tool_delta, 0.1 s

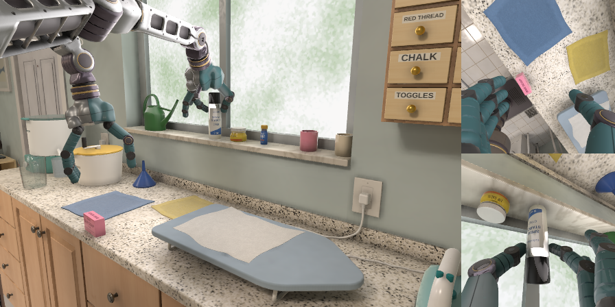R -71 87 1418, 18 74 65, -96 0 27, 50, tips 0 -42 232, 37 125 232, 0 37 234, -37 124 232. L -435 268 1082, 13 99 5, 93 -14 34, 155, tips 0 93 232, 37 -90 234, 0 -90 234, -37 -90 235. Camera 485, 0 20 98, 100 0 0

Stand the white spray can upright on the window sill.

R504498504500501500502t500499500i500500500m500501500r500500500 L500500500500500500501t500501500i500500500m500499500r500500500
